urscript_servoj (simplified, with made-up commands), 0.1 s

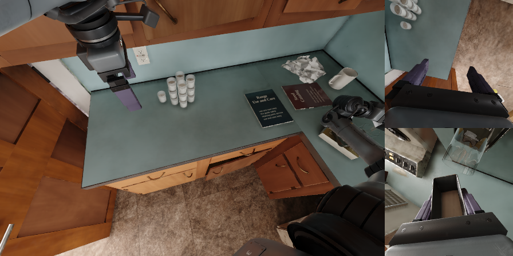R joints -39 61 25 63 72 -93 6, 30 -919 204, -70 -67 -25, 66 -48 -58, 59. L joints 144 -11 -128 65 -67 68 -122, 504 -50 473, 2 -4 -100, -96 27 -3, 94. Torso joints 764. Base. Camera 215 -36 729, 41 -27 -87, -55 -84 0
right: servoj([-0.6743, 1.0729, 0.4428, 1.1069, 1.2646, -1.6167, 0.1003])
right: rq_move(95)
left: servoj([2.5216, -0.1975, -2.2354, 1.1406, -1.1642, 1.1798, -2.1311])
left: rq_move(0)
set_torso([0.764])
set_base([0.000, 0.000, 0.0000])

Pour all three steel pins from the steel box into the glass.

right: servoj([-0.7012, 1.0869, 0.4185, 1.1102, 1.2469, -1.6386, 0.1766])
right: rq_move(122)
left: servoj([2.5201, -0.1963, -2.2336, 1.1419, -1.1639, 1.1768, -2.1298])
set_torso([0.765])
